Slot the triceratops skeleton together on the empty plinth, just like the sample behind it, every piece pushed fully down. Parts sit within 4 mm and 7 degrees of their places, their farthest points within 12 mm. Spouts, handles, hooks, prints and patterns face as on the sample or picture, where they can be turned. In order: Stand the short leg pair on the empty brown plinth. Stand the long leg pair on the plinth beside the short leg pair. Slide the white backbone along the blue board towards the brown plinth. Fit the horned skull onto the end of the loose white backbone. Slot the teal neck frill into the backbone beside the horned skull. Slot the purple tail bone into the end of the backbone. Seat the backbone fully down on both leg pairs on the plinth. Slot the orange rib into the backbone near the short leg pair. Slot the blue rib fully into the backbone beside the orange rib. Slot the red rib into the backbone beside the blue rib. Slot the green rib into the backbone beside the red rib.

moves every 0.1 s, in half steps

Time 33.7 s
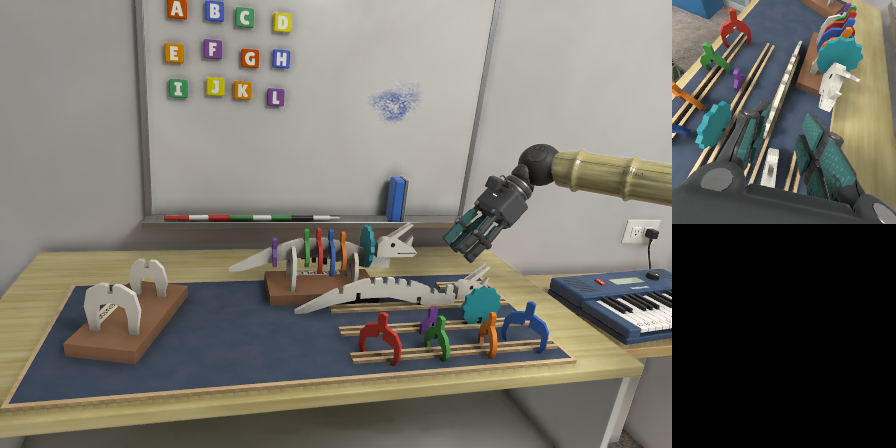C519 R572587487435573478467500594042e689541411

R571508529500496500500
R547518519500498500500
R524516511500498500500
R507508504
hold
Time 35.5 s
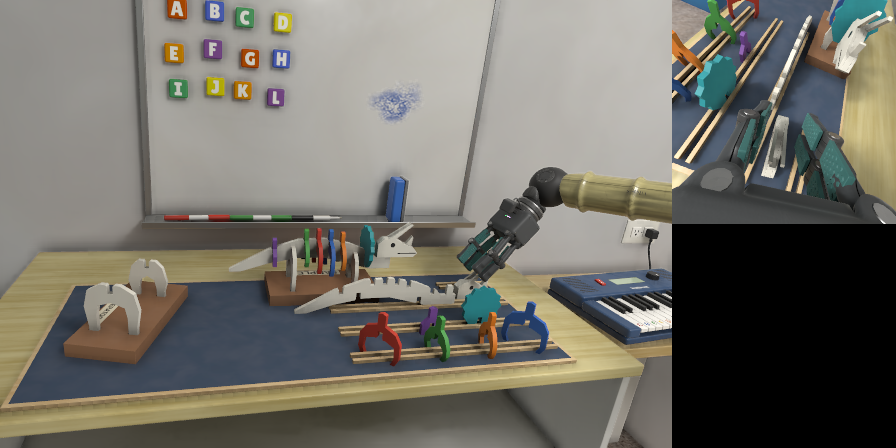C519 R580601491436573476465500594042e690546411

R480550491
R484540491
R489528494
R495514497
hold
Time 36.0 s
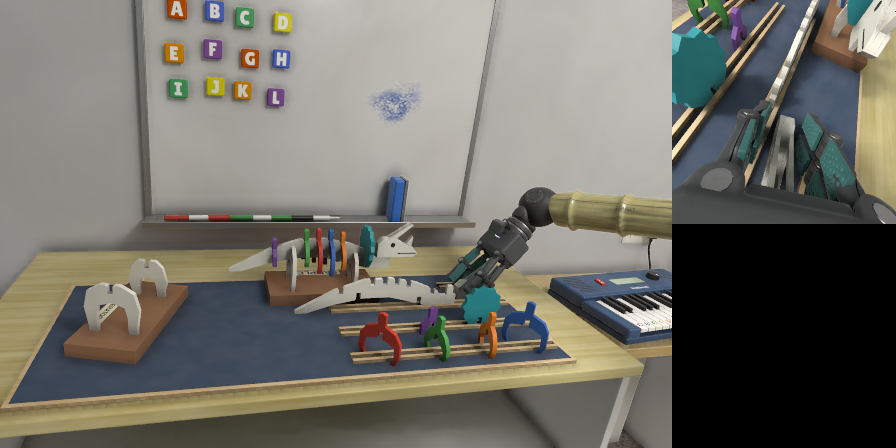C519 R577610490436573476465500594042e688548412

hold
R498504499501500498460
R498504499501500498460
R498504499502500501460
R496504500502502501472
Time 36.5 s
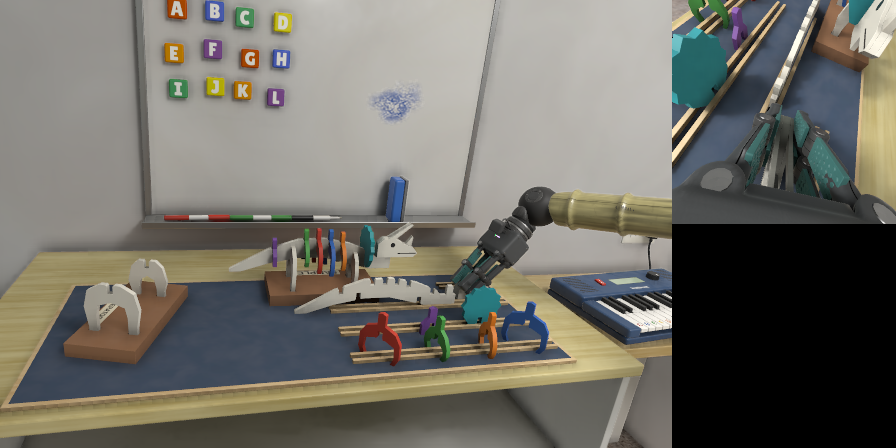C519 R577610489436573476464500593018e688548412

hold
hold
R498492499
R498468499
R496440495507502504500
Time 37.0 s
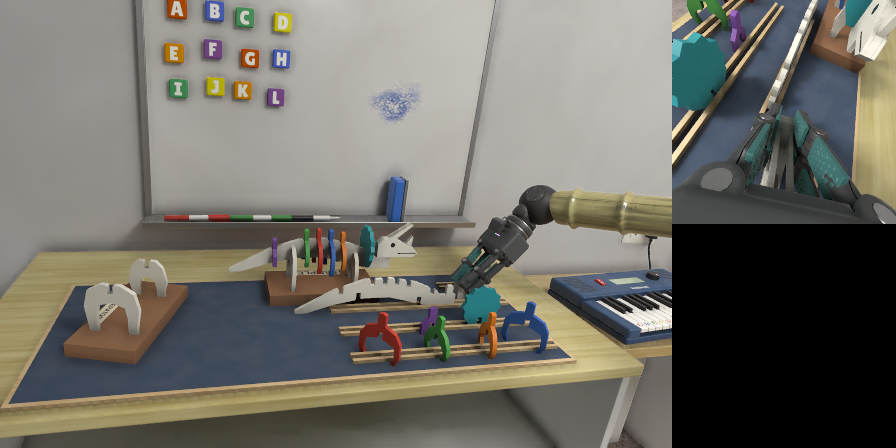C519 R577607490436573477465500594018e689547412

R491422488517504507500
R485424474527508510500
R476434457533510511500
R470458447533508511500
R467486443531508510500
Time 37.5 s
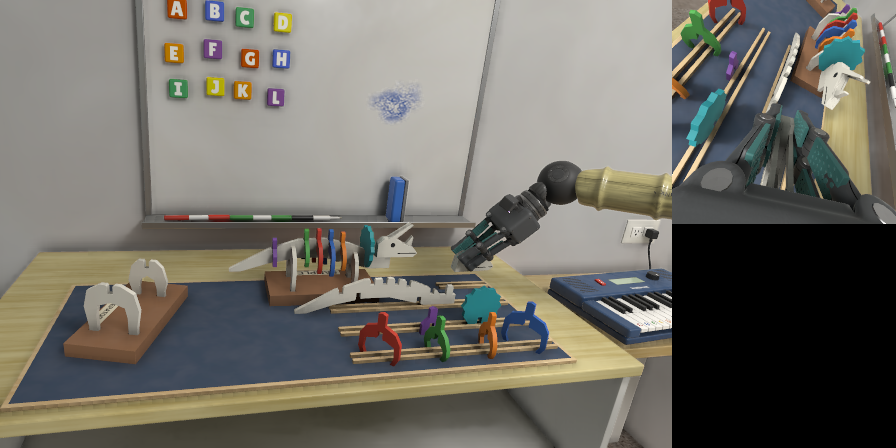C519 R571590481429571499473474593017e702543403

R474514456525508509500
R487530474517504507500
R497530489510502503500
R499516497
R498504499502500501500
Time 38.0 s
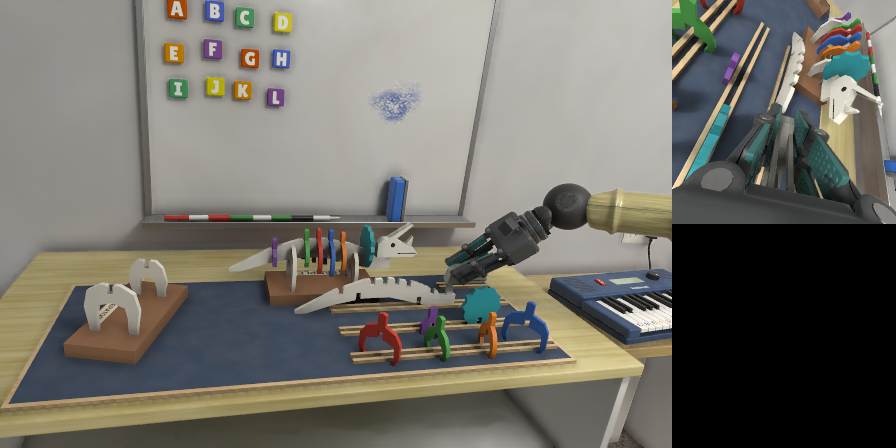C519 R568595475426566513479459589017e707545399

hold
hold
R499506497
R497514496
R496516498
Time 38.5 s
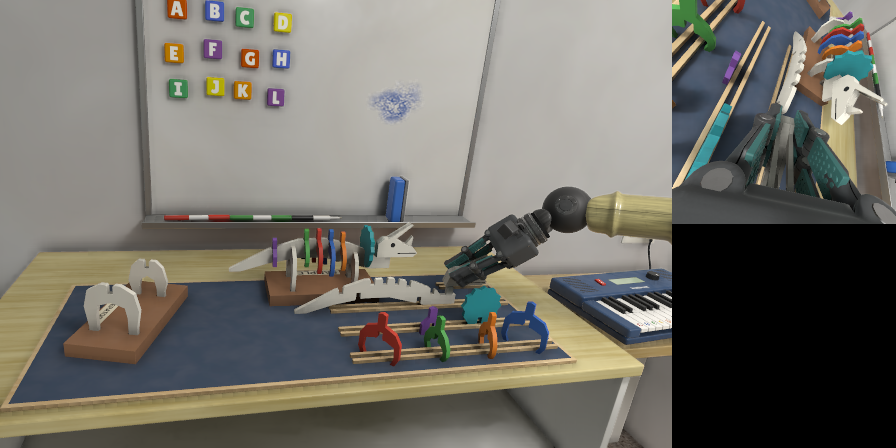C519 R568597475426566513478459588017e707545399

R497512501
R498504504
R500500504
R499498506
R496500507498502499500
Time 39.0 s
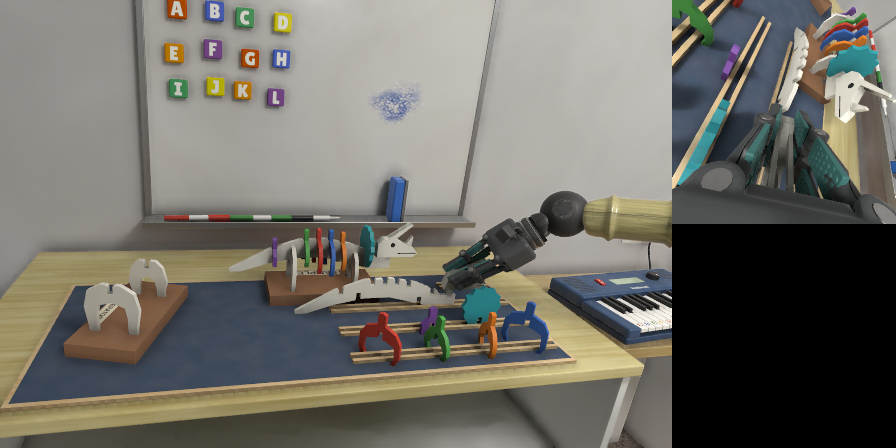C519 R567599476426566513478459588017e706546400

R495498509487502495500
R497498510473500492500
R497498510466500491500
R497500510464500492500
R495500509465500490500
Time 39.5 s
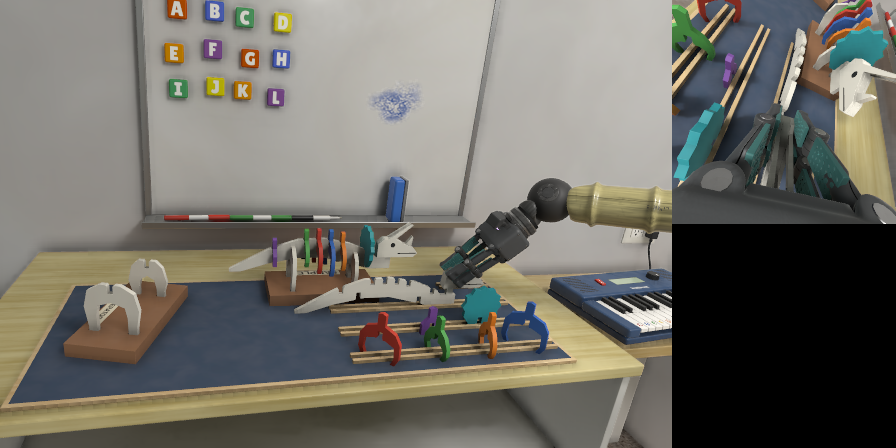C519 R567599478430571496477483596017e698544406

R495502509468500492500e458506527
R496508503481500494500e476506514
R499512497
R500518496500500500500
R499522497
